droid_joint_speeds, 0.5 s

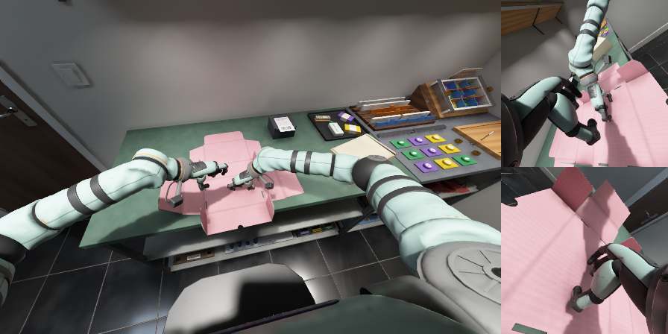R joints 57 40 -72 85 101 -50 -23, 462 -59 1, 0 0 -100, 16 99 0, 31, tips 12 9 91, 13 70 91, 5 36 62. L joints 51 49 -53 119 75 -56 25, 418 25 154, 10 -22 -97, -42 87 -24, 31, tips 12 -9 91, 13 -69 91, 5 -36 62. Torso joints 316. Base. Head -11 47. Camera 98 -16 591, 62 -13 -77, -20 -98 1

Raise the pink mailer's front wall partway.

[0.00, 0.00, 0.00, 0.00, 0.00, 0.00, 0.00, 0.58, 0.003, 0.000, 0.000, 0.000, 0.002, 0.001, 0.000, 0.000, 0.000, -0.49, -0.31, -0.04, 0.34, -1.06, -0.68, 1.15, 0.61, 0.000, 0.000, 0.000, 0.000, 0.000, 0.000, 0.000, 0.000, 0.000, 0.000, 0.000, 0.000, 0.000, 0.00, 0.00]
